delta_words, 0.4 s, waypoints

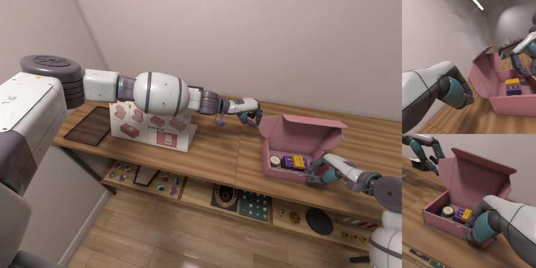R 424 563 280, -25 96 13, 19 -8 98, 1, tips 22 46 153, 30 67 155, 6 67 155. L 242 493 498, 55 83 1, -79 53 -29, 0, tips 21 -49 153, 25 -67 155, 9 -54 93. Base. Head 14 49. Camera 636, 0 75 66, 100 0 0

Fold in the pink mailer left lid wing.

R right 1 down 2 near 1 close 1t503524490i499482492m501490495 L right 7 down 4 near 41 tipaway 1 ccw 3 tipright 1 open 1t501488496i502513496m500500497 B500500500
